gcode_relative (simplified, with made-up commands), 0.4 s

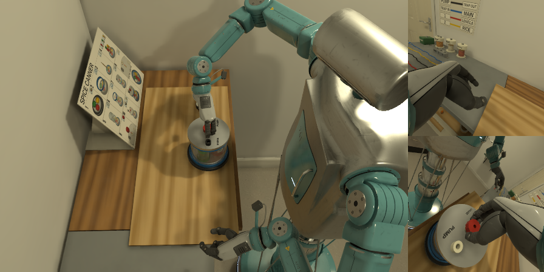R 371 -236 163, 1 0 -100, -14 99 0, 28, tips 15 24 124, 24 67 125, 6 67 126. L 376 162 151, 62 -53 -57, -65 -76 0, 20, tips 15 -23 124, 15 -71 125, 7 -43 74. Base. Camera 385 593 1180, 0 -62 -79, -100 1 -1

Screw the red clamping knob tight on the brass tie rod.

T1 G91 G1 X0.7 Y-0.1 Z-0.2 A0.0 B0.2 C-27.1 S31.6
T1 M100 (thumb) -1.3 -15.5 3.0
T1 M100 (index) 1.3 8.4 2.0
T1 M100 (middle) 0.3 10.5 3.1
T2 G91 G1 X0.0 Y0.0 Z0.0 A0.0 B0.0 C0.0 S19.7
